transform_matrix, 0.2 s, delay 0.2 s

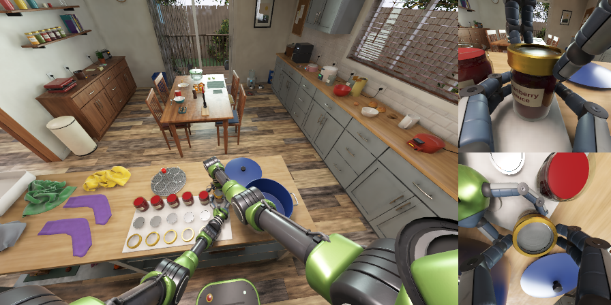R 610 -2 977, 11 6 -99, 83 55 12, 65, tips 0 -41 145, 12 41 147, -12 41 147. L 605 -3 921, 99 -1 -13, -1 -100 0, 62, tips 0 38 145, 12 -40 147, -12 -40 147. Base. Camera 115 -8 1834, 70 -8 -71, -11 -99 0
right matrix: -0.552 0.827 0.110 0.610 0.834 0.549 0.057 -0.002 -0.014 0.123 -0.992 0.977; gripper: 0.065; thumb: 0.000 -0.041 0.145; index: 0.012 0.041 0.147; middle: -0.012 0.041 0.147
left matrix: 0.132 -0.014 0.991 0.605 0.000 -1.000 -0.014 -0.003 0.991 0.001 -0.132 0.921; gripper: 0.062; thumb: 0.000 0.038 0.145; index: 0.012 -0.040 0.147; middle: -0.012 -0.040 0.147
base: 0.000 0.000 0.000

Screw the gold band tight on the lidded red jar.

right matrix: 0.493 0.864 0.107 0.610 0.870 -0.488 -0.065 -0.001 -0.004 0.125 -0.992 0.976; gripper: 0.050; thumb: 0.000 -0.025 0.143; index: 0.012 0.028 0.146; middle: -0.012 0.028 0.145
left matrix: 0.132 -0.014 0.991 0.604 -0.001 -1.000 -0.014 -0.004 0.991 0.001 -0.132 0.921; gripper: 0.047; thumb: 0.000 0.008 0.137; index: 0.012 -0.014 0.141; middle: -0.012 -0.014 0.141
